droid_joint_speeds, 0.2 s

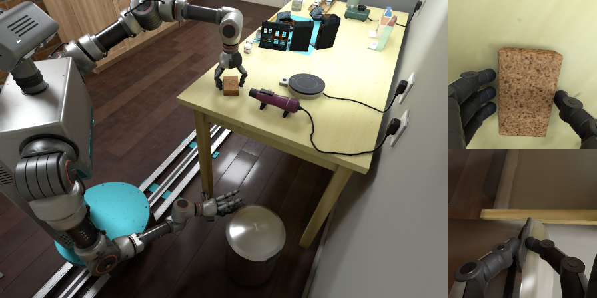R joints -4 10 -27 77 -85 -29 102, 585 -196 355, 95 -9 -29, 29 -3 96, 3, tips 0 -11 145, 23 98 133, 0 10 147, -23 100 131. L joints 115 15 -124 54 -55 84 12, 677 137 774, 0 0 -100, 95 -30 0, 68, tips 0 47 145, 23 -39 147, 0 -39 147, -23 -39 147. Torso joints 362. Base. Camera 361 -757 1388, 21 65 -73, 95 -31 0

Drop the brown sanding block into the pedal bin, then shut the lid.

[0.00, 0.00, 0.00, 0.00, 0.00, 0.00, 0.00, 1.00, 0.000, 0.092, -0.053, 0.000, -0.031, 0.027, 0.000, -0.130, -0.098, 0.000, -0.031, 0.027, 0.00, 0.00, 0.00, 0.00, 0.00, 0.00, 0.00, 0.52, 0.000, -0.016, 0.000, 0.000, 0.014, 0.000, 0.000, 0.014, 0.000, 0.000, 0.014, 0.000, 0.000, 0.000, 0.000, 0.00]
